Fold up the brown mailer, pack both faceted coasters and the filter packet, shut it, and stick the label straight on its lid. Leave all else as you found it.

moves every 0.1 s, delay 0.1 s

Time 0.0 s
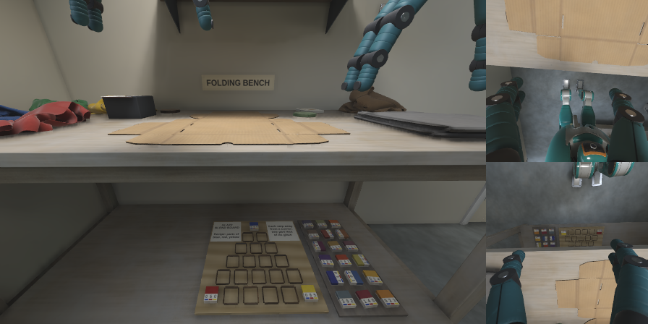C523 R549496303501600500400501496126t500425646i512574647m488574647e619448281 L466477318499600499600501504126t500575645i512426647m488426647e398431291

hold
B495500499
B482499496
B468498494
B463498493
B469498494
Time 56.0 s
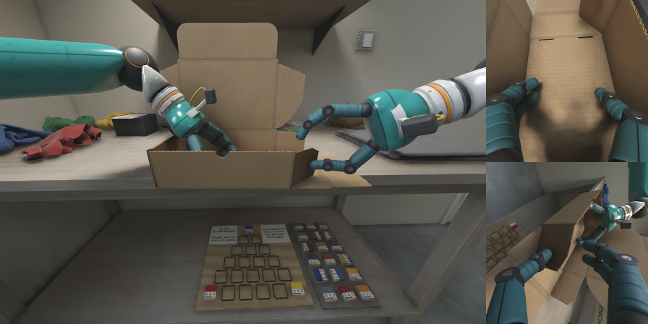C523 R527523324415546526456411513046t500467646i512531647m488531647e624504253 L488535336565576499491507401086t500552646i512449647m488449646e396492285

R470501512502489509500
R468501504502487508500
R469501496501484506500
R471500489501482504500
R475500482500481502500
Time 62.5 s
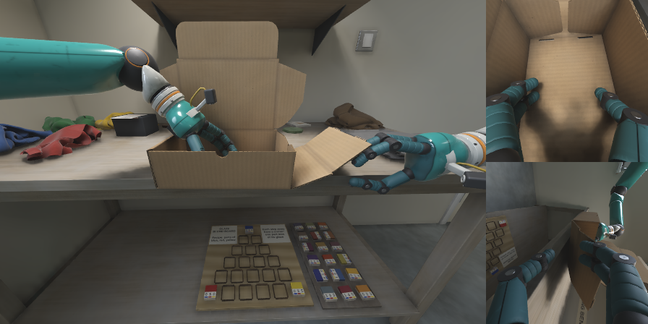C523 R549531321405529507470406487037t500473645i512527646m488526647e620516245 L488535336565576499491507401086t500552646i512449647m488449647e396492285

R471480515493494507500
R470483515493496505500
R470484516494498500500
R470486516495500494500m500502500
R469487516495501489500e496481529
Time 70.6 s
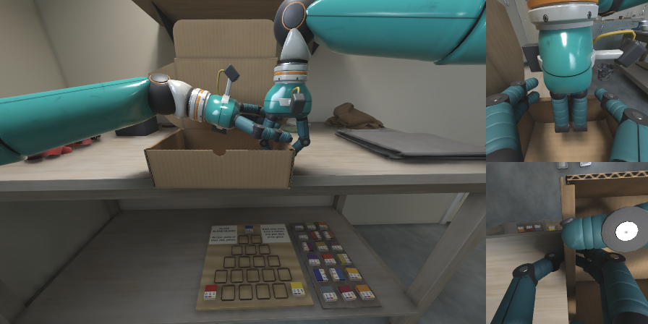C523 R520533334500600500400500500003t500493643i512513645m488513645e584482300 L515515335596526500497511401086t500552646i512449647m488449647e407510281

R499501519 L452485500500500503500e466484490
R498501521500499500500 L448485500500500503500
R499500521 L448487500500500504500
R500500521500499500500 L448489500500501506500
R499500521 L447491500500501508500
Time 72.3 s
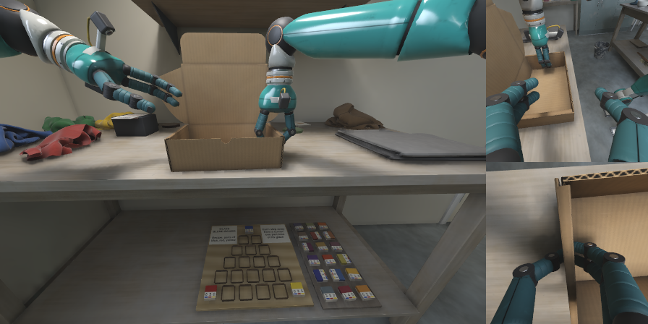C523 R519533356500600500400500496003t500493643i512513645m488513645e571479304 L458504335588547499494510401087t500553646i512449647m488449647e378490268

hold
hold
R500499500t500511495i500490496m500490496 L483501499507506506500t500508500i500491500m500491500
R500498500t500501500i500499500m500499500 L467502498514512513500t500511500i500488500m500488500
Rt500499500i500501500m500501500 L459501497517514516500
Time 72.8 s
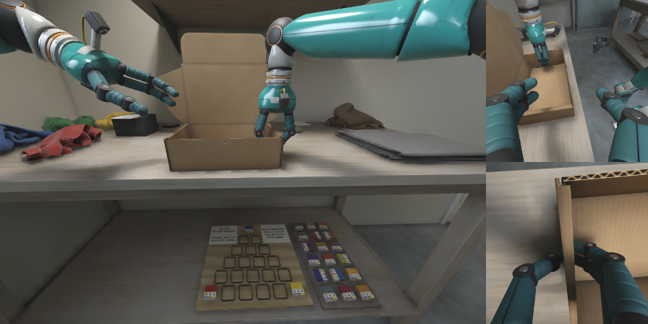C523 R519533356500600500400500496005t500492644i512513645m488514645e571479304 L451504335584555497484519403100t500559646i512442647m488442647e376487268

R500494500t500498500i500502500m500503500 L460502496516515515500t500505499
R500473500t500497499i500503499m500503499 L460502496516515515500
R501451499t500488500i500509500m500508500e503473503 L460502496517515516500
R506447491501499501500t500477501i500519501m500517501 L460502496517515516500
R513458481501498502500t500472502i500525502m500524502 L461503495516515516500
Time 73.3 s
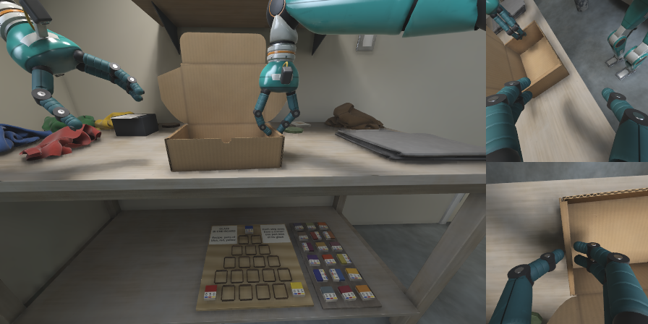C523 R520516355500600501400500496026t500479644i512523645m488523645e574470305 L429506333564577497451538421109t500563645i512437647m488437647e372479265

R522476467503496504500t500471501i500528501m500528501 L463503495516515515500e489484487
R530491456504495505500t500472500i500528500m500529500 L463503496516515515500e488484483
R534499449504495506500t500476500i500524500m500525500 L462503496516514515500
R535499447504494506500i500514499m500514499 L461502495516514515500
R535500447505494506500t500491500 L461503495516515515500
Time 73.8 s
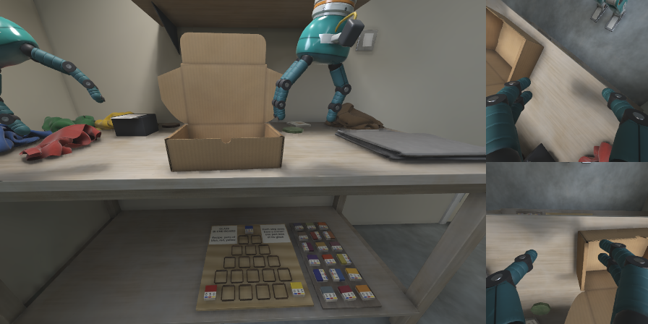C523 R535509332490599509401492486104t500440646i512561647m488561647e603471292 L408508331540591509422539451109t500564645i512437647m488437647e365471255

R535500447505494506500 L461503495517515515500
R535499447504494507500i500501500m500501500e556483441 L461504495517515516500
R533499449504494506500e550472435 L462504495516514515500
R521500466503496504500 L475502497510509510500
R507500487
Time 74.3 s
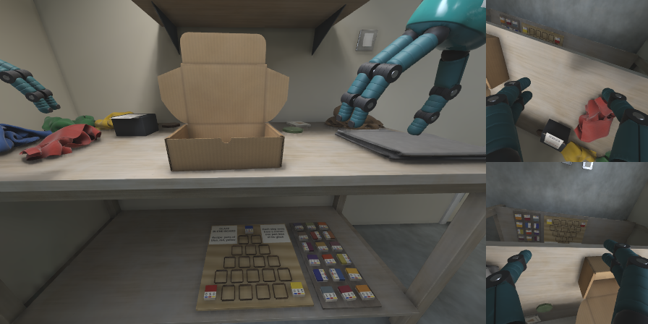C523 R551509306479596516405484475110t500436646i512563646m488563647e628462264 L388509329521594527405526482109t500564645i512437647m488437647e360462241

L499501501
hold
L501500500500500500500
hold
R501500500 L500500500
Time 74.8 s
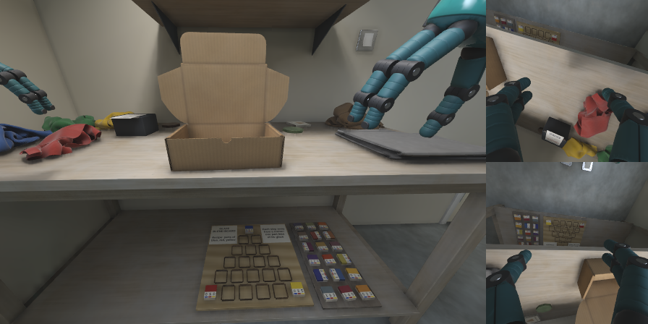C523 R551509306479597516405483475110t500436646i512563646m488563647e629462263 L388509329521594527405526482109t500564645i512437647m488437647e360462240

hold
R501500500
hold
hold
hold
B505502496
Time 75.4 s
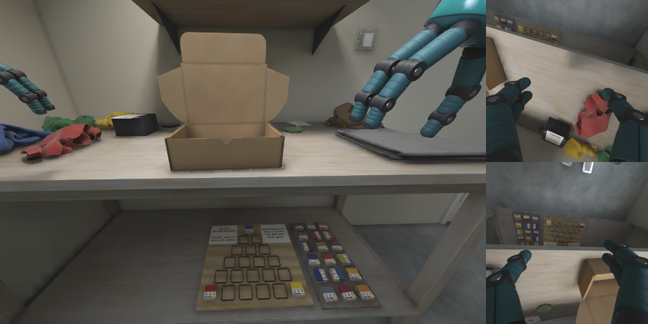C523 R551509306479597515405483475110t500436646i512563646m488563647e629461263 L388509329521594527405526482109t500564645i512437647m488437647e360462240

B515506490
B526511482
B536515474
B545518467
B553520462
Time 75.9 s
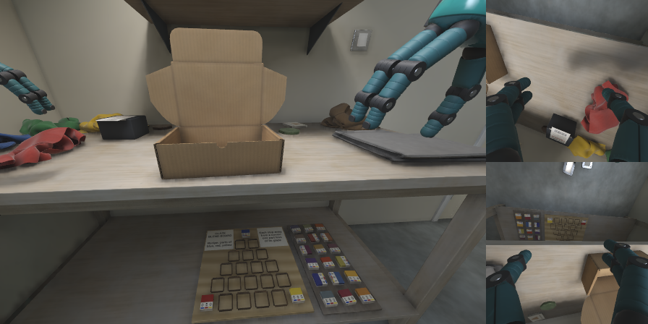C523 R551508306479597516405483475110t500436646i512563646m488563647e628461264 L388509329521594527405526482109t500564645i512437647m488437647e359462245

B558522459
B561523457
B561524456
B560523456
B556521459
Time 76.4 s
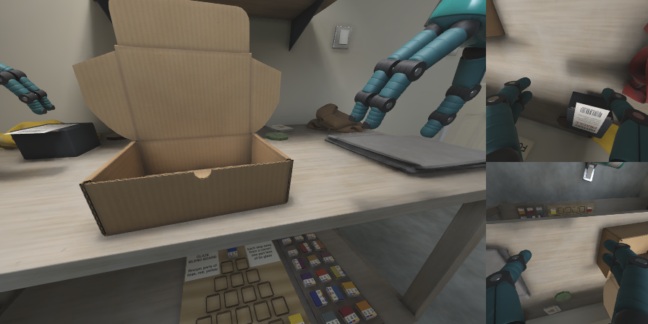C523 R551509306479597515405483475110t500436646i512563646m488563647e629461263 L388509329521594527405526482109t500564645i512437647m488437647e360462240

B551519463
B543517469
B534514475
B523510483
B512505491
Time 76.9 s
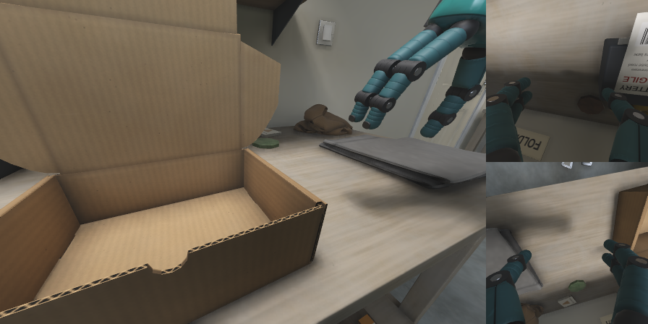C523 R551509306479597515405483475110t500436646i512563646m488563647e629461262 L388509329521594527405526482109t500564645i512437647m488437647e360462240

hold
hold
hold
hold
hold
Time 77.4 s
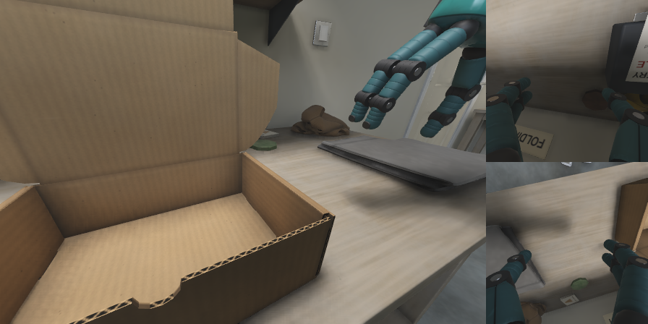C523 R551509306479597515405483475110t500436646i512563646m488563647e629461263 L388509329521594527405526482109t500564645i512437647m488437647e360462240

hold
hold
L483505517499513505500
L467510534499527510500
L462514542498533512500
